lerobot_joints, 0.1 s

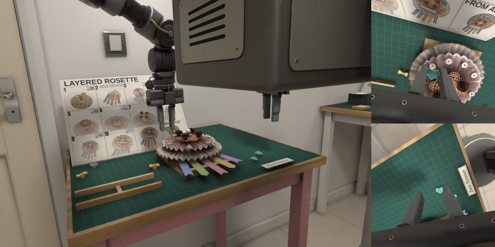R joints 101 37 -116 135 -70 -7 109, 378 -247 122, 0 0 -100, -97 23 0, 38. L joints 100 2 -119 87 -61 11 -3, 531 48 103, 0 0 -100, 4 -100 0, 23. Torso joints 757. Base. Camera -167 301 279, 89 -41 -22, -43 -90 -5
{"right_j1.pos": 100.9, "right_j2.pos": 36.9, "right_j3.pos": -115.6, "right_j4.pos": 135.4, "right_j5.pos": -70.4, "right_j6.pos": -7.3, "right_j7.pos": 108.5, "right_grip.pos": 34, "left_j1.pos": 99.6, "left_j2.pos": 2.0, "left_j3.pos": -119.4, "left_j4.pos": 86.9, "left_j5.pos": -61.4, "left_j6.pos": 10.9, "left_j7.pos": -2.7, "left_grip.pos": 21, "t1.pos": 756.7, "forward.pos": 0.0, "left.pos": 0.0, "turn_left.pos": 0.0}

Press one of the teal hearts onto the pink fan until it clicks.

{"right_j1.pos": 100.8, "right_j2.pos": 36.9, "right_j3.pos": -115.6, "right_j4.pos": 135.4, "right_j5.pos": -70.4, "right_j6.pos": -7.2, "right_j7.pos": 108.5, "right_grip.pos": 34, "left_j1.pos": 98.2, "left_j2.pos": 1.8, "left_j3.pos": -120.0, "left_j4.pos": 86.2, "left_j5.pos": -60.8, "left_j6.pos": 9.9, "left_j7.pos": -3.0, "left_grip.pos": 13, "t1.pos": 756.7, "forward.pos": 0.1, "left.pos": 0.0, "turn_left.pos": 0.0}
